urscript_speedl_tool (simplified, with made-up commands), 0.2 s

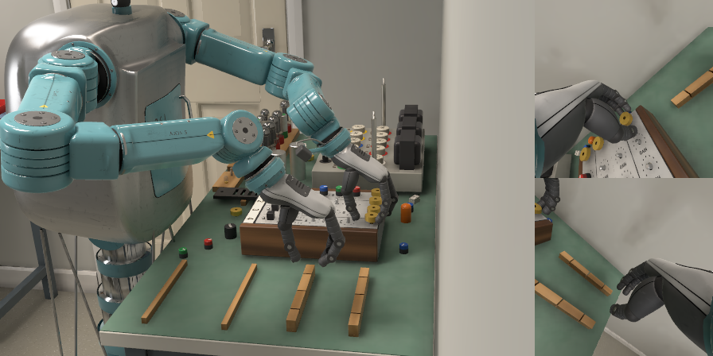R 37 510 989, -1 100 0, 97 1 -23, 30, tips 15 24 124, 24 69 126, 6 69 125. L 157 554 1227, 0 100 0, -98 0 22, 30, tips 15 -26 124, 24 -69 125, 6 -71 126. Base. Camera 643, -2 36 93, 100 6 0

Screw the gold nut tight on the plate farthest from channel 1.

right: speedl(in_tool([0.000, 0.000, 0.000, 0.00, 0.00, 0.00]), a=5)
right: rq_move(176)
right: set_thumb([0.000, 0.000, 0.000])
right: set_index([0.000, 0.000, 0.000])
right: set_middle([0.000, 0.000, 0.000])
left: speedl(in_tool([0.025, -0.053, -0.002, 0.00, 0.00, 0.00]), a=5)
left: rq_move(182)
left: set_thumb([0.000, 0.000, 0.000])
left: set_index([0.000, 0.000, 0.000])
left: set_middle([0.000, 0.000, 0.000])
set_base([0.000, 0.000, 0.00])
